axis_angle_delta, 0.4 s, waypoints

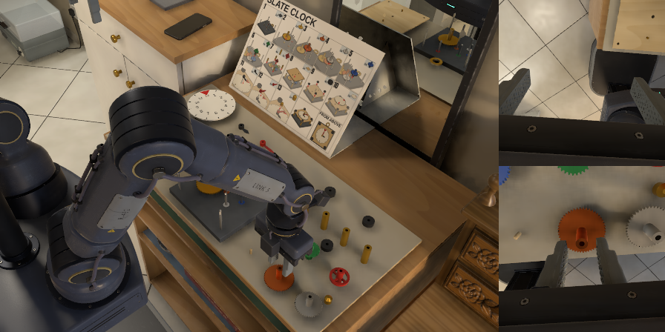R 362 -375 75, -1 0 -100, 1 -100 0, 30. L 363 340 338, 0 0 -100, 0 -100 0, 110. Base. Camera -46 -748 914, 46 53 -71, 76 -65 1

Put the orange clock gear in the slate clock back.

right position: 0.0 0.0 -2.5; rotation: -0.21 -0.75 0.63 0.1
left position: 0.1 0.0 0.0
base: 0.0 0.0 0.0
